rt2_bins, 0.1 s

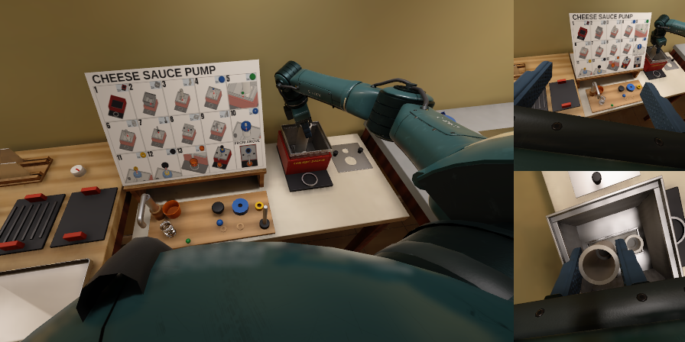R 549 -428 132, -13 -37 -92, -94 35 0, 39. L 291 295 532, 72 -56 -40, -63 -78 -6, 110. Base. Head -25 52. Camera 97 -32 642, 56 -26 -79, -42 -91 0

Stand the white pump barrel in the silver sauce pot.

0 128 128 129 128 128 128 131 128 128 128 128 128 128 0 128 128 128 128 128
